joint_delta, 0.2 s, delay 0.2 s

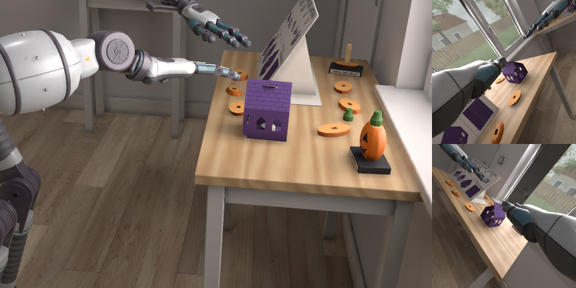R joints 21 50 -32 121 32 -37 15, 584 -156 124, 32 20 -93, 76 53 38, 35, tips 72 128 92, 38 178 119, 6 189 126. L joints 43 67 -59 115 43 -17 19, 603 227 126, 29 -24 -93, -72 59 -38, 35, tips 72 -128 91, 37 -177 120, 6 -189 125. Torso joints 539. Base. Camera 731 -1394 635, -6 90 -43, 100 9 5

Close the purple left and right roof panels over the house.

R498500503505495491504499t501500500i500500500 L501502498501503500499499t500500500i500501500 B500500500
